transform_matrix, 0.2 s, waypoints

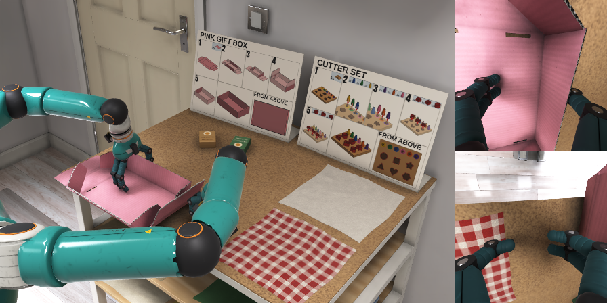R 540 -293 51, 0 29 -96, 0 96 29, 47, tips 0 -32 129, 12 31 131, -12 32 131. L 597 46 32, 22 0 -97, 97 1 22, 96, tips 0 55 146, 12 -57 146, -12 -58 146. Base. Camera -197 -973 897, 65 55 -53, 64 -76 0
right matrix: -1.000 -0.001 -0.004 0.540 -0.002 0.956 0.293 -0.293 0.003 0.293 -0.956 0.051; gripper: 0.047; thumb: 0.000 -0.032 0.129; index: 0.012 0.031 0.131; middle: -0.012 0.032 0.131
left matrix: -0.005 0.975 0.223 0.597 1.000 0.005 0.000 0.046 -0.001 0.223 -0.975 0.032; gripper: 0.096; thumb: 0.000 0.055 0.146; index: 0.012 -0.057 0.146; middle: -0.012 -0.058 0.146
base: 0.000 0.000 0.000

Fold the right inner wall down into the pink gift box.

right matrix: -1.000 -0.001 -0.004 0.541 -0.002 0.956 0.293 -0.293 0.004 0.293 -0.956 0.051; thumb: 0.000 -0.032 0.130
left matrix: -0.006 0.973 0.232 0.595 1.000 0.005 0.005 0.046 0.004 0.232 -0.973 0.024; gripper: 0.055; thumb: 0.000 0.029 0.144; index: 0.012 -0.036 0.147; middle: -0.012 -0.036 0.147
